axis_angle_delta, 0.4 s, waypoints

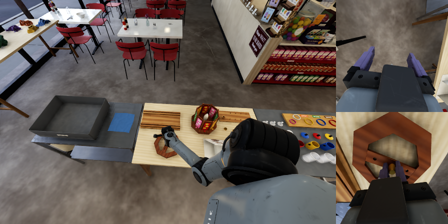R 350 -412 36, 0 0 -100, -54 84 0, 22. L 277 168 290, 18 0 -98, 0 -100 0, 94. Base. Head -66 55. Camera 190 -66 1021, 24 -52 -82, -91 -41 0

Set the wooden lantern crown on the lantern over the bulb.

right position: 0.0 -0.1 1.0; rotation: 0.56 0.21 -0.80 0.1; gripper: 0.0
base: 0.0 0.0 0.0
